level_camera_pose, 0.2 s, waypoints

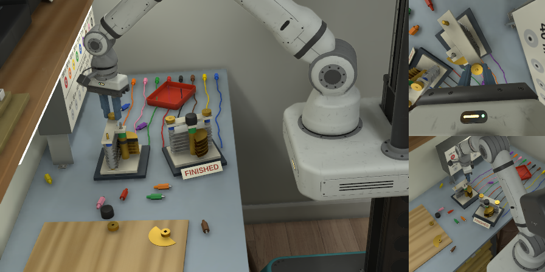R -310 786 1438, 0 100 0, -90 0 45, 26. Base. Camera 924, -3 52 85, 100 6 0
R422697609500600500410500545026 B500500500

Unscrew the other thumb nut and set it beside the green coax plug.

R422696609500600500400500499000
